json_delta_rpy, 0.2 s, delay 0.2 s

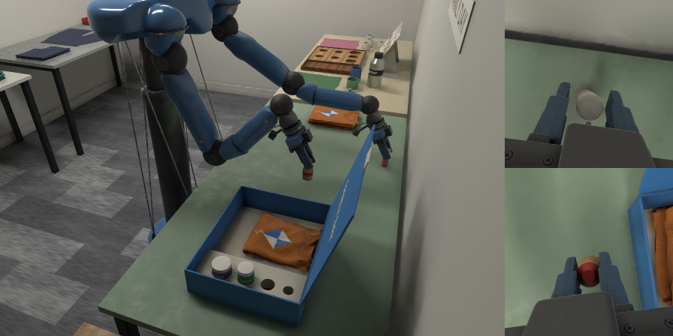R 559 -179 180, 47 1 -88, 3 -100 0, 25. L 808 183 63, 47 -2 -88, -4 -100 0, 44. Base. Camera 773 -1268 881, -30 78 -55, 93 36 -1

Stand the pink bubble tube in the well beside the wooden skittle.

{"right": {"grip": 0.20}, "left": {"position": {"x": 0.1, "y": 0.0, "z": 0.3}, "grip": 0.41}}
